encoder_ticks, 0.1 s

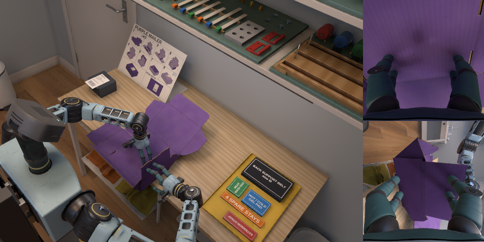R joints 50 73 -68 106 -33 56 88, 416 -150 881, -2 93 -37, -1 37 93, 90, tips 18 -53 131, 19 53 131, -19 55 131, -19 -53 131. L joints 71 18 -79 81 -109 91 140, 497 37 794, 0 0 -100, 19 98 0, 112, tips 18 66 131, 19 -66 131, -19 -65 131, -19 66 131. Torso joints 611. Base. Camera -108 -674 2031, 54 43 -73, 69 -72 8
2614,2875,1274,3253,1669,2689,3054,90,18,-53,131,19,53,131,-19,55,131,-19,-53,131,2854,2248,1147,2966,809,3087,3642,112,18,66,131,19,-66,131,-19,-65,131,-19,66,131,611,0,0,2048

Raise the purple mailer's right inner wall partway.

2632,2863,1259,3307,1613,2615,3131,91,18,-53,131,19,54,132,-19,54,130,-19,-53,131,2845,2250,1142,2962,806,3079,3640,101,19,60,134,19,-57,134,-19,-57,134,-19,63,132,610,0,0,2048
